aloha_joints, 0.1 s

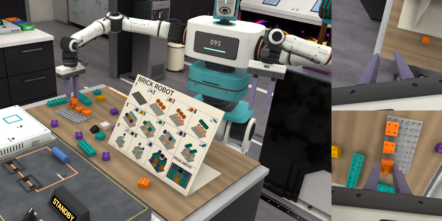R joints 106 69 -118 72 -80 79 -82, 469 -544 64, 0 0 -100, 99 -13 0, 31. L joints 105 71 -79 134 -88 98 70, 387 281 228, 34 4 -94, 12 -99 0, 40. Torso joints 368. Base. Camera 1538 515 748, -79 -42 -44, -49 87 6
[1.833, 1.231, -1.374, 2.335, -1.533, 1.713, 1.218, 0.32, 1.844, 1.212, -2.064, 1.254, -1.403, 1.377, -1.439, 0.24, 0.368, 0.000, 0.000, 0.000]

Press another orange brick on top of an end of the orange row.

[1.833, 1.231, -1.373, 2.335, -1.533, 1.713, 1.218, 0.32, 1.832, 1.210, -2.065, 1.251, -1.402, 1.365, -1.441, 0.11, 0.368, 0.000, 0.000, 0.000]
